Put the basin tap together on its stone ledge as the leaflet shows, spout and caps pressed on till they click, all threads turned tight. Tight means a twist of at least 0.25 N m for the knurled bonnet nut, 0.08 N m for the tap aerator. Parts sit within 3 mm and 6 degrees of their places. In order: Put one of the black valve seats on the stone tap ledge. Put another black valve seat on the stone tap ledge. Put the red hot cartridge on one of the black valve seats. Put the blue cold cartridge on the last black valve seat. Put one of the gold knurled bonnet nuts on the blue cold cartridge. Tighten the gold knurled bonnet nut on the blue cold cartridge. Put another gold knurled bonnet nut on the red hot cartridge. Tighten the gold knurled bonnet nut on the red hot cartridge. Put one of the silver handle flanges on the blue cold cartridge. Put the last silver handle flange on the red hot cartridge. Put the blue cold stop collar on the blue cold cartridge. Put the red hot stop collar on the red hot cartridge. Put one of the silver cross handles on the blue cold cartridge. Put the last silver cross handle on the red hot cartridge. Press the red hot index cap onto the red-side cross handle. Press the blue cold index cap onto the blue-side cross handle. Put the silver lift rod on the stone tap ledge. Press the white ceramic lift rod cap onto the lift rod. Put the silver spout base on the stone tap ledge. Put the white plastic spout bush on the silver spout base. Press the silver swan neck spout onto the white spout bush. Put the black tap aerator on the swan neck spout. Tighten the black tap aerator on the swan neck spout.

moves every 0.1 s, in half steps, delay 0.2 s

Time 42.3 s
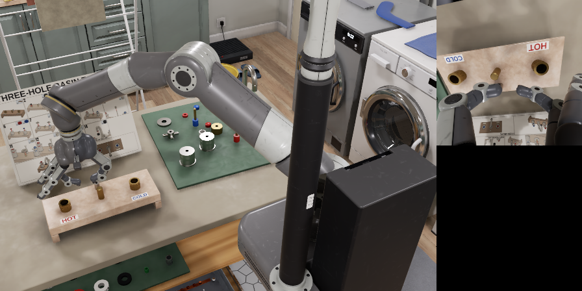C538 R404738510503600502401503489026t500474659i530623658m500524660r470625657e487628478

R583502567503570501500
R583502567502570499500
R582504565500568500500e525480505
R580504566501568502500
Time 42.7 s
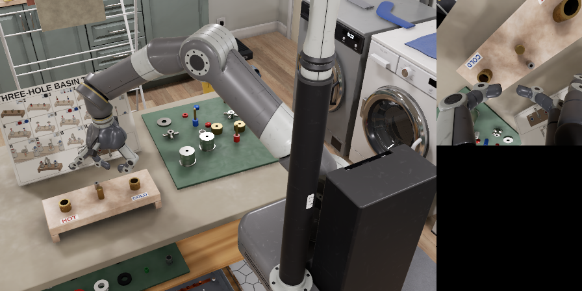C538 R422738525503600502409501542026t500474658i530623658m500524660r470625657e495621480

R583502567501570502500
R583502567501568502500
R582504565501568502500
R582504565502570499500
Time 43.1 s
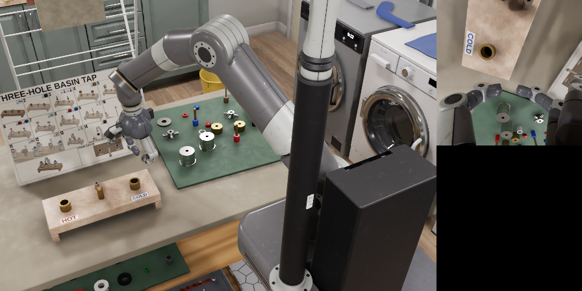C538 R440739540502600501444500583026t500474658i530623658m500524660r470625657e500617482

R582502565502568499500
R582504565501568502500
R581502568501568502500
R583504567501568502500
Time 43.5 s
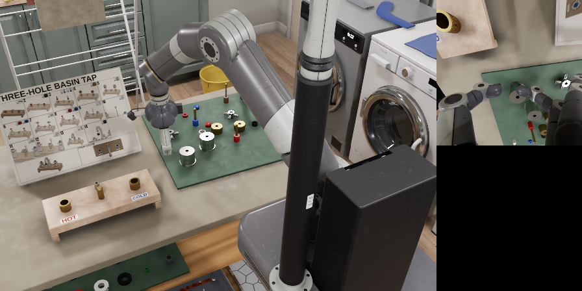C538 R458740555502600501495499600026t500474658i530623658m500524660r470625657e504617486

R579504564501568502500
R582502565502568499500
R583502567502568499500
R583504567501568502500
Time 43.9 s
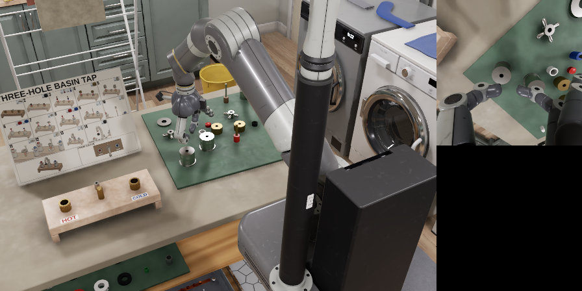C538 R476741570501600501547499589026t500474658i530623658m500524660r470625657e506619492

R582504565501568502500
R582504565501570502500
R580504566501568502500
R580508566500568500500
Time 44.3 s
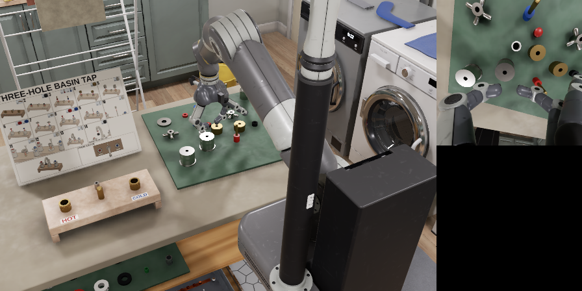C538 R494742585501600500586499552026t500474658i530623658m500524660r470625657e508624500

R582516565502568499500
R579522564502566499500
R578526563501566502500
R578528563501564502500
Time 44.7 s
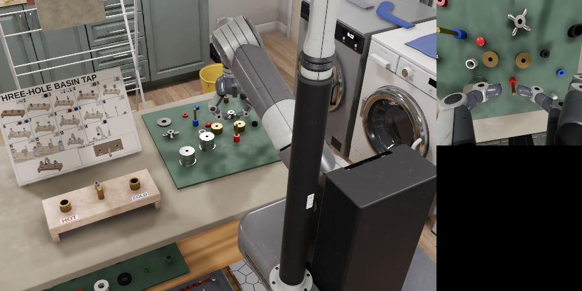C538 R512745600501600500600499501026t500474658i530623658m500524660r470625657e510633511

R575530560502562499500
R559528548502550499500
R538526530503532501500
R519518515503516501500
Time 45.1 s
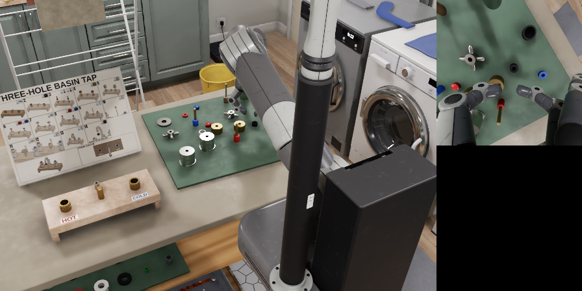C538 R528751613500600499590499456026t500474658i530623658m500524660r470625657e514645522

R506508503
hold
hold
hold
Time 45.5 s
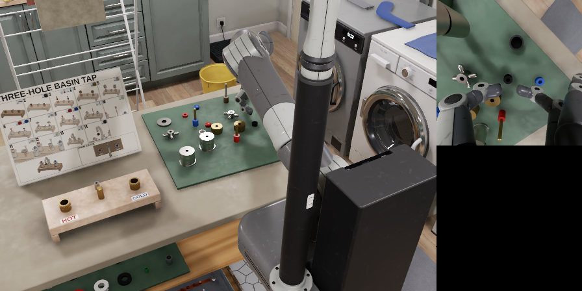C538 R530754615500600500587500450026t500474658i530623658m500524660r470625657e515648524

hold
hold
R500500500
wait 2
R500508500
R500520500
R500530500
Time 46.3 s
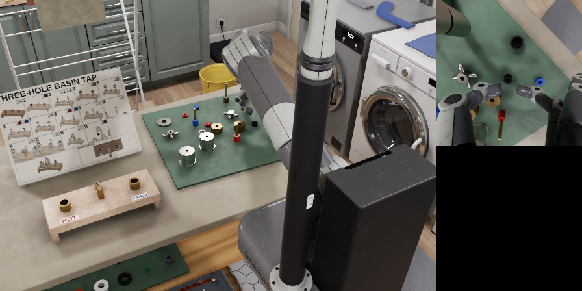C538 R530754615500600500587500450026t500474658i530623658m500524660r470625657e515648524

R500534500
R502528499
R500520500
R500510500
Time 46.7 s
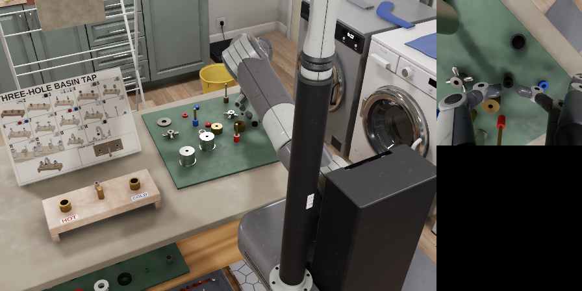C538 R530760614500600500587500450026t500474658i530623658m500524660r470625657e515651526

hold
hold
Rt500505500m500495500
hold
Rm500495500
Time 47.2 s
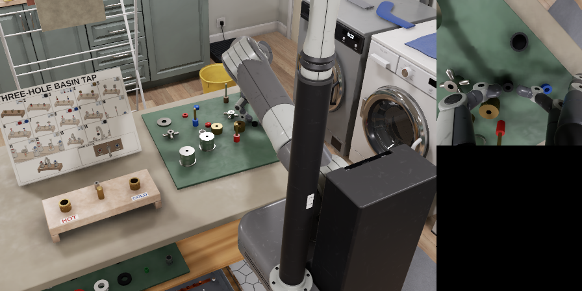C538 R530762615500600500587500450026t500474658i530623658m500524660r470625657e515652526

Rt500503500m500495500
Rt500503500m500495500
Rt500503500m500495500
Rt500499500m500498499
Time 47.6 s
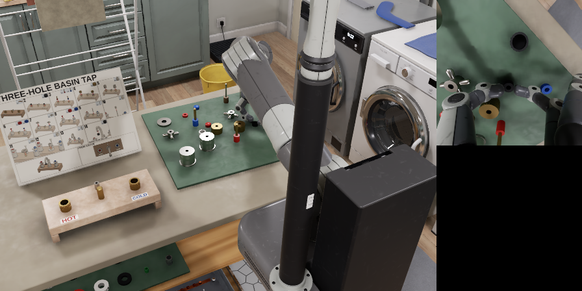C538 R530762615500600500587500450015t500479658i530623658m500517660r470625657e515652526

Rt500503497i500499500m500492495r500498502
Rt500507495i500496503m500487492r500494505
Rt500510494i500492506m500483490r500492507
Ri500493505r500492506
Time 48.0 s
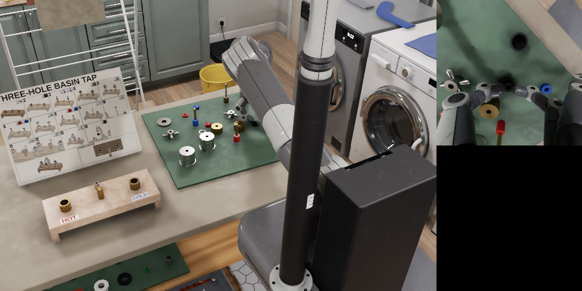C538 R530762615500600500587500450014t500479658i530621660m500516660r470624658e515652526

Rt500512494i500495503m500482490r500492506
Ri500499501r500492506
Ri500501499r500492505
Rr500492505
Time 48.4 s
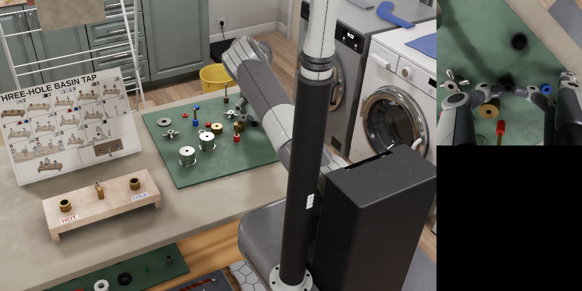C538 R530762615500600500587500450014t500479658i530607671m500516660r470614666e515652526

R499492498r500493504
R498478496i500496502r500492504
R489454488500498500500i500494503r500493504e488474481
R473432474500494500500i500494503r500494503
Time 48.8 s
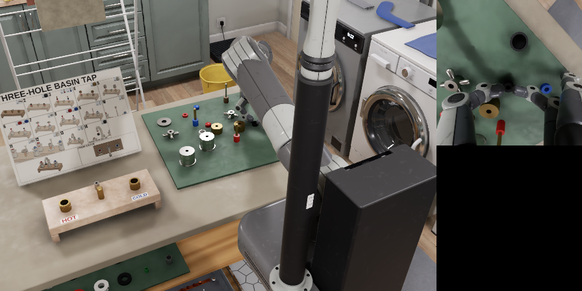C538 R530762614500600500587500450013t500479658i530608670m500516660r470606671e515651526

R455424458500490500500i500494503r500495502
R444430446499488498500i500494503
R438440438497488499500i500494503r500497501
R431446435497486499500
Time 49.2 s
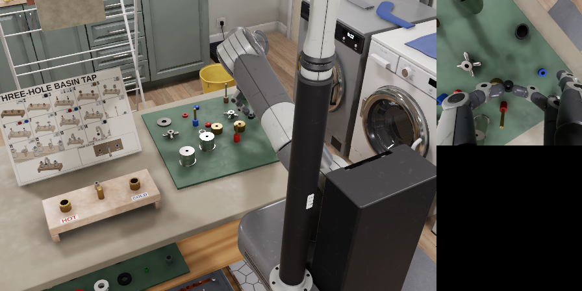C538 R523747607500600501589501455013t500479658i530600674m500516660r470597675e509638515

R429458429497486499500
R424476425498486501500
R424492425500484500500
R421498424499484498500
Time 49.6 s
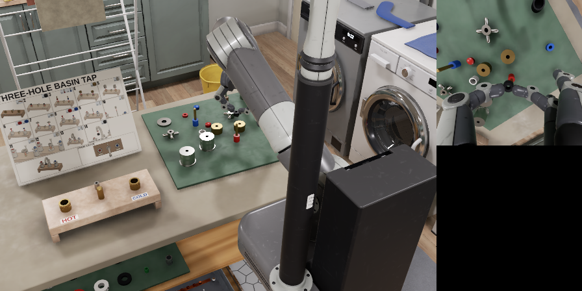C538 R508736592500600501593500464013t500479658i530596676m500516660r470595676e504626500

R421498424497484499500
R423498423497484499500
R424498425497484499500
R424498425498484501500
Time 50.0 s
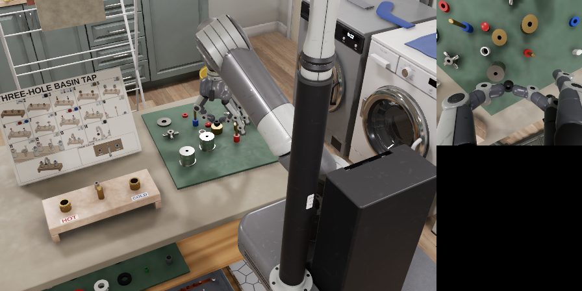C538 R493736577500600501597500475013t500479658i530596676m500516660r470595676e500622489

R421500424500484500500
R423500423500484500500
R423498423497484499500
R422498426497484499500
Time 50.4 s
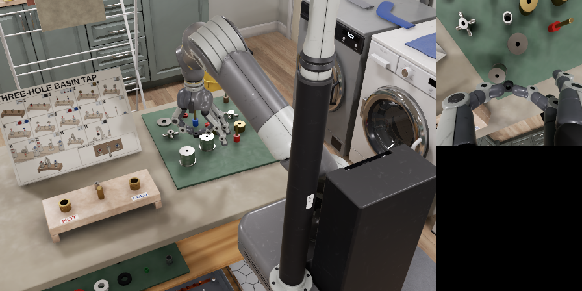C538 R474736558500600501599500488013t500479658i530596676m500516660r470595676e497616474

R422498426498484501500
R423498423500484500500
R423500423500484500500
R421500424498484501500t500512493i500499500m500483491
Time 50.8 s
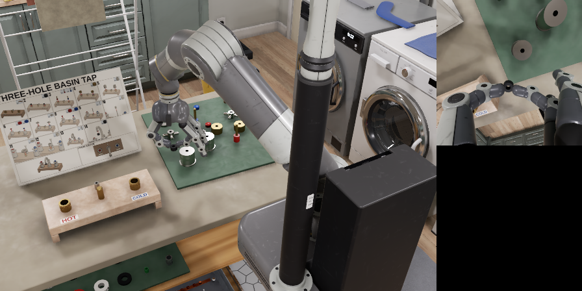C538 R459735543500600500600500499013t500479658i530596676m500516660r470595676e495615466

R425500427498486501500
R429500429500486500500
R440506439500488500500e481510465
R459512461499492503500
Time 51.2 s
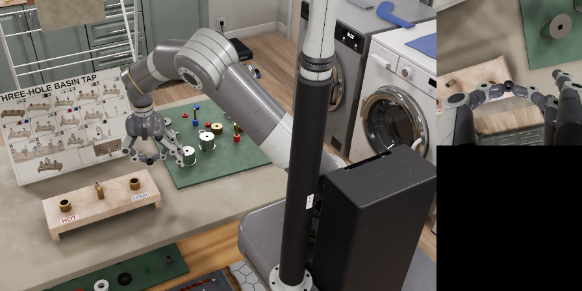C538 R440735524500600500599500512013t500479658i530595676m500516661r470595676e491616455

R481514481499496503500
R495508496500498500500
R500500500
hold
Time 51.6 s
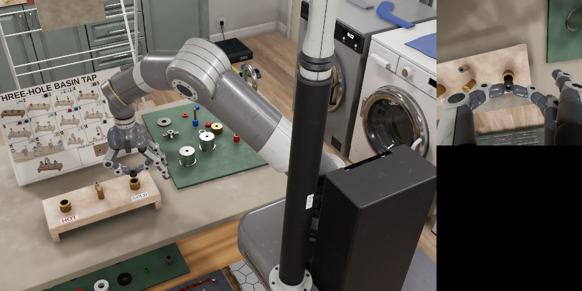C538 R433737516500600500598500518013t500479658i530595676m500516661r470595676e488618452

hold
hold
R500500500
hold
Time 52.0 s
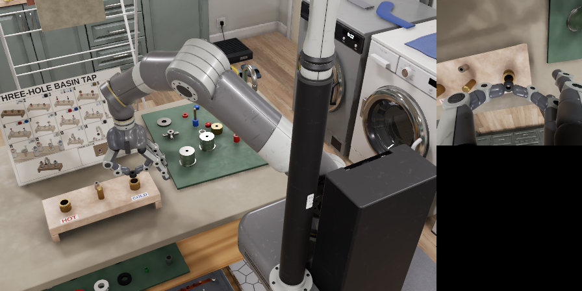C538 R433737516500600500598500518013t500479658i530595676m500516661r470595676e488618452

hold
R501508502499500503500
R502514504
R502518504501500502500
R501518502
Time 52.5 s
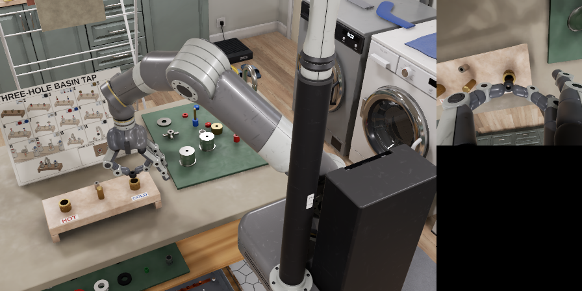C538 R432739517499600500598501518013t500479658i530595676m500516661r470595676e488618453

R500518500
R500514500
R500510500
hold
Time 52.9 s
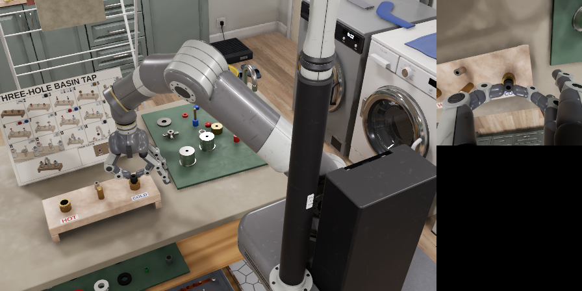C538 R432742517499600500598501518013t500479658i530595676m500516661r470595676e487620454

hold
R500500500
hold
hold
R501500502
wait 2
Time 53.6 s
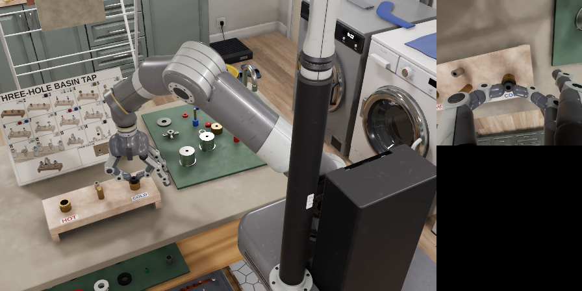C538 R432744517499600500598501518013t500479658i530595676m500516661r470595676e487620454

R498498501
R499500498
R502504499
R500504500
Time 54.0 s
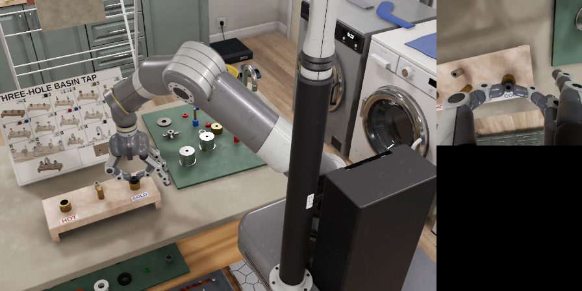C538 R432743517499600500598501518013t500479658i530595676m500516661r470595676e487620454

R500504500
hold
hold
hold
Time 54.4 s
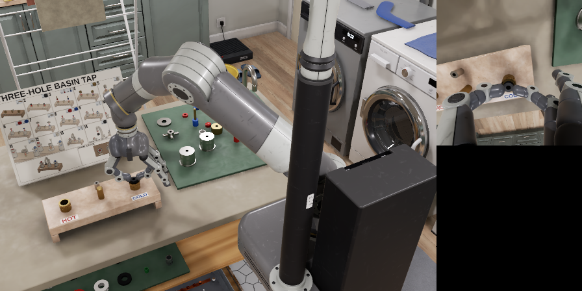C538 R432744517499600500598501518013t500479658i530595676m500516661r470595676e486621454

Rt500506497m500491496
Rt500499500m500499500
Rt500498500m500501500
Rt500497500m500503500
Rt500496500m500505500
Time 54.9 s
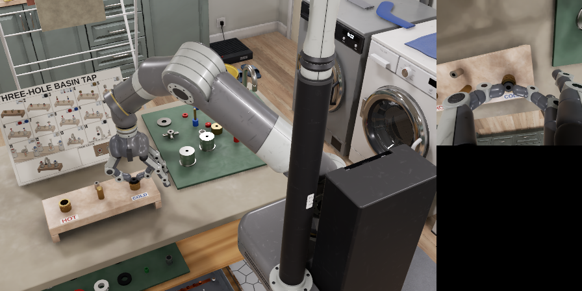C538 R432744517499600500598501518014t500479658i530595676m500516661r470595676e486620454

Rt500498500i500514492m500505500r500514493
Ri500520489m500503499r500520489
Ri500520488r500522486
Ri500517489r500515489
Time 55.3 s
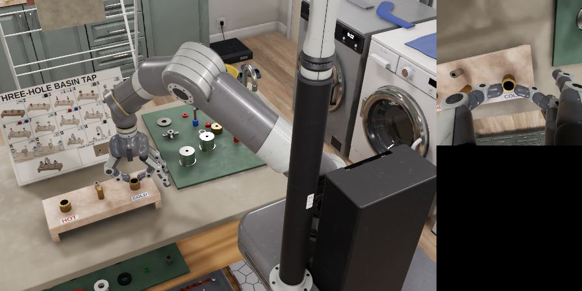C538 R432744517499600500598501518021t500476658i530601673m500521661r470602673e486620454

Ri500511491r500511492
Rr500507495
Ri500504497
Rr500501499
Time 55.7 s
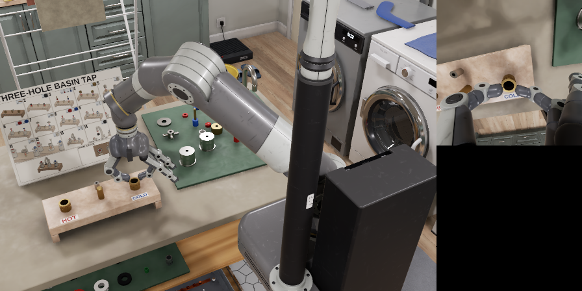C538 R432744517499600500598501518022t500476658i530622659m500521660r470622659e486620454

hold
Rr500502498
R505496504
R514488513
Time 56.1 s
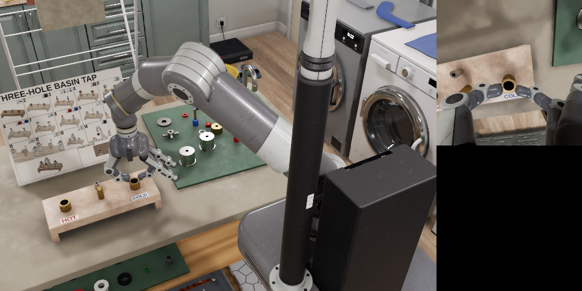C538 R432744517499600500598501518022t500476658i530625657m500521660r470622660e486620454

R534482530t500498500m500502500
R555482548
R569488563
R575492569
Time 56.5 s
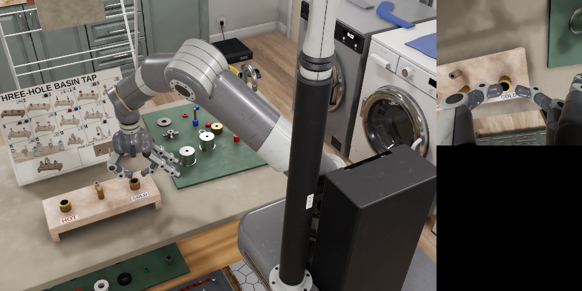C538 R437742522499600500598501518024t500475658i530624657m500522660r470622659e489618457

R579496569
R579498569
R579498572
R579498572
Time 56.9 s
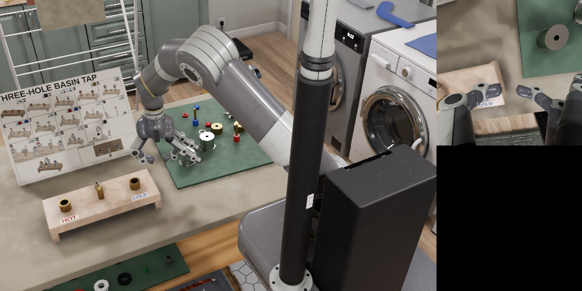C538 R452740535498600500598502518026t500474658i530624657m500523660r470622659e493616464

R578496570499500498500
R579496569
R578498570
R578498570
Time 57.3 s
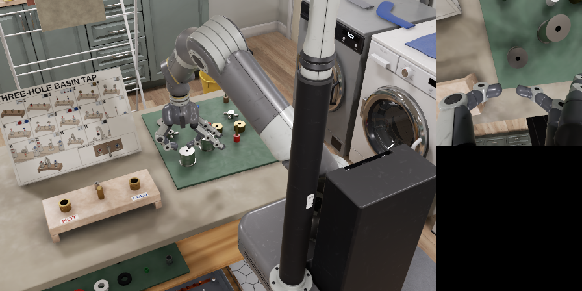C538 R471739553499600499598501518026t500474658i530624657m500523660r470622659e499615477

R579498572
R578498570502500499500
R579498572
R578496570
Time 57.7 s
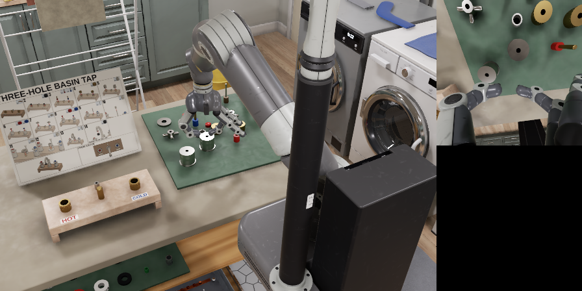C538 R489739569499600499598501518026t500474658i530624657m500523660r470622659e504618488

R577498568
R573502565
R557510551
R537520530
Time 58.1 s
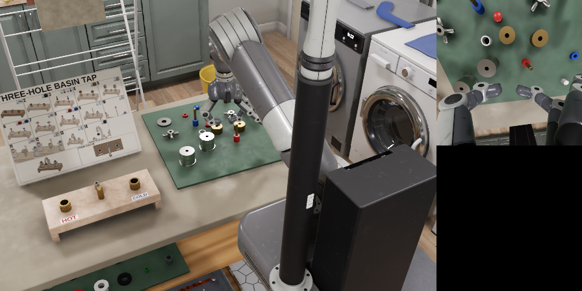C538 R506739584499600500598501518026t500474658i530624657m500523660r470622659e509622500

R515518512
R504508503
hold
hold
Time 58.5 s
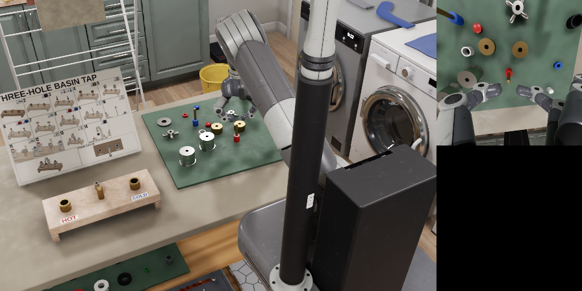C538 R512742590499600500598501518026t500474658i530624657m500523660r470622659e511625504

hold
hold
hold
R500500500499500498500
hold
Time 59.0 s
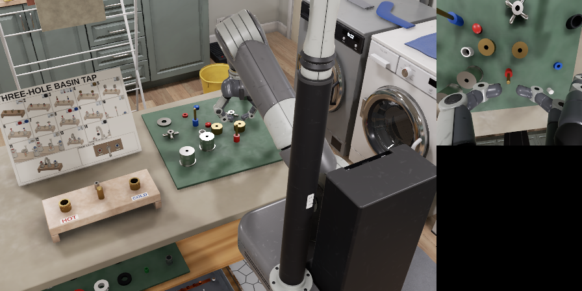C538 R512742590499600500598501518026t500474658i530624657m500523660r470622659e511625504

hold
hold
R500510500
R500524500
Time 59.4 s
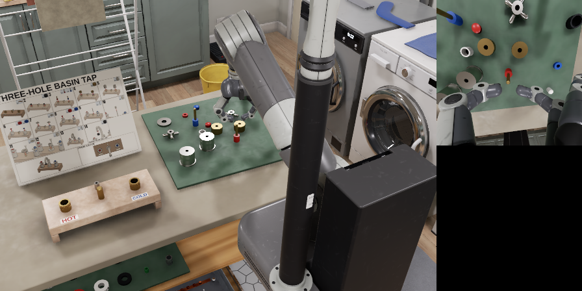C538 R513742590500600500598500518026t500474658i530624657m500523660r470622659e511625504

R500542500
R501554502
R500554500
R500544500
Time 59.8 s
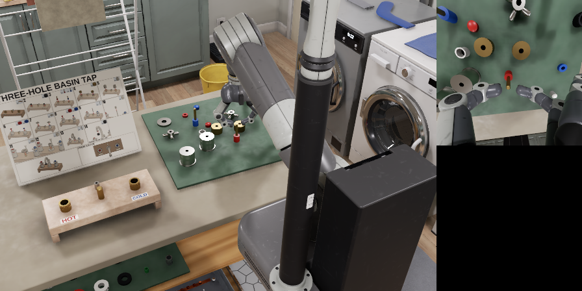C538 R512751591500600499598500518026t500474658i530624657m500523660r470622659e509629507

R500532500
R502522499
R500512500
hold
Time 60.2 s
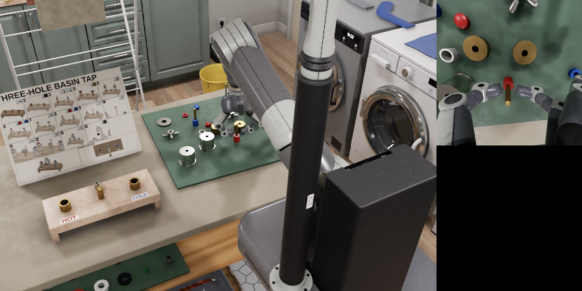C538 R512758591500600499598500518026t500474658i530624657m500523660r470622659e508632510

hold
Rt500506500m500496500
Rm500495500
Rm500495500
Rt500504500m500495500
